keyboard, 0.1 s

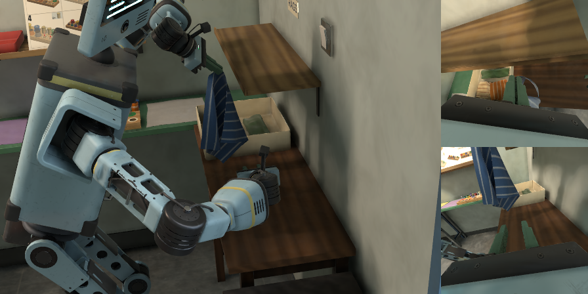R 28 839 1504, -13 24 96, 99 -1 14, 30. L -54 610 1736, 65 69 33, 0 44 -90, 2. Base. Camera 994, -3 45 89, 100 8 0

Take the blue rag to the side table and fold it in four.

R> w2 L> w1 k1 q1 x1
